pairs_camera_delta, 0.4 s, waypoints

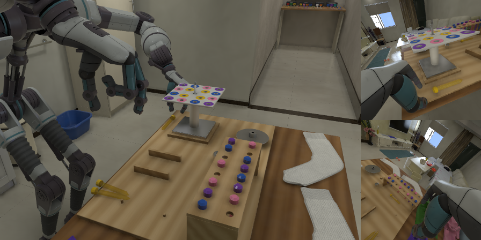R -127 -33 560, 1 89 45, 98 7 -17, 46, tips 21 12 153, 22 103 155, 9 54 93. L -13 -52 1259, -12 98 15, -92 -17 34, 17, tips 21 -32 153, 23 -84 155, 9 -54 93. Base. Camera 571, -1 -89 -45

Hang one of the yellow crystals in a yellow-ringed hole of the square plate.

R: position x=+0 y=-1 z=-1 grip=+1 thumb thumb_x=+0 thumb_y=+0 thumb_z=+0 index index_x=+0 index_y=+0 index_z=+0 middle middle_x=+0 middle_y=+0 middle_z=+0 | L: position x=-16 y=+30 z=-33 rotation rx=+0.0 ry=+0.0 rz=-0.1 grip=+1 thumb thumb_x=+0 thumb_y=+0 thumb_z=+0 index index_x=+0 index_y=-1 index_z=+0 middle middle_x=+0 middle_y=+0 middle_z=+0 | base forward=+0 left=+0 turn_left=+0.0
